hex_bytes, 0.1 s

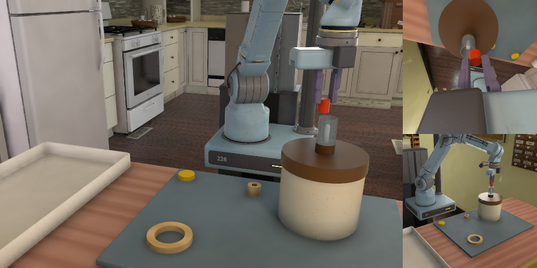R 236 171 692, 0 100 1, -99 0 -16, 20. Camera 1249, 0 34 94, 100 0 0

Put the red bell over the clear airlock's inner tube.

7E87D181580B8047F8C3E
